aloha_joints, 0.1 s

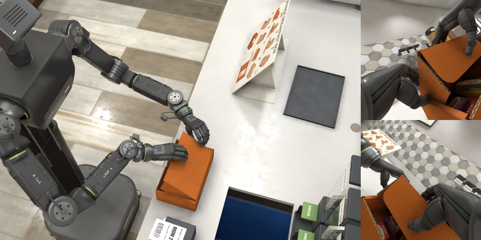R joints 46 29 -79 105 -13 -50 73, 537 25 1036, 48 23 -85, 77 36 53, 52, tips 14 7 105, 18 71 105, 4 71 105, -10 72 102, -23 73 92. L joints 13 21 -17 81 104 -28 -71, 587 122 993, 49 -56 -67, -62 32 -72, 34, tips 14 -20 103, 18 -68 105, 3 -65 105, -11 -60 102, -23 -62 92. Torso joints 891. Base. Camera 815 -641 2323, -20 53 -83, 95 32 -3
[0.229, 0.365, -0.296, 1.413, 1.816, -0.489, -1.240, 0.42, 0.014, -0.020, 0.103, 0.018, -0.068, 0.105, 0.003, -0.065, 0.105, -0.011, -0.060, 0.102, -0.023, -0.062, 0.092, 0.804, 0.504, -1.374, 1.837, -0.225, -0.880, 1.277, 0.64, 0.014, 0.007, 0.105, 0.018, 0.071, 0.105, 0.004, 0.071, 0.105, -0.010, 0.072, 0.102, -0.023, 0.073, 0.092, 0.891, 0.000, 0.000, 0.000]

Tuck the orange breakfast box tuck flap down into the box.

[0.231, 0.353, -0.291, 1.396, 1.824, -0.496, -1.261, 0.47, 0.013, -0.015, 0.104, 0.018, -0.066, 0.105, 0.003, -0.064, 0.105, -0.011, -0.060, 0.102, -0.023, -0.062, 0.092, 0.811, 0.500, -1.379, 1.825, -0.200, -0.880, 1.268, 0.62, 0.012, 0.009, 0.105, 0.018, 0.071, 0.105, 0.004, 0.071, 0.105, -0.010, 0.072, 0.102, -0.023, 0.073, 0.092, 0.890, 0.000, 0.000, 0.000]
